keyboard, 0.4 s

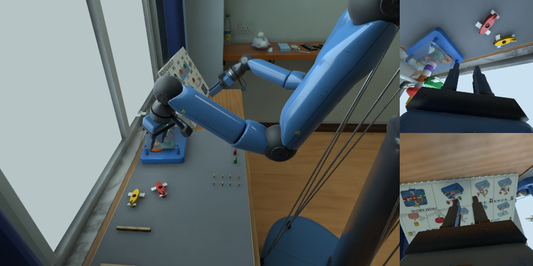R 39 534 1173, -75 66 2, -3 0 -100, 30. L -163 461 655, -32 90 28, -65 0 -76, 33. Base. Camera 1502, -2 55 83, 100 4 0

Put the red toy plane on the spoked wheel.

L> d5 f59 s44 e16
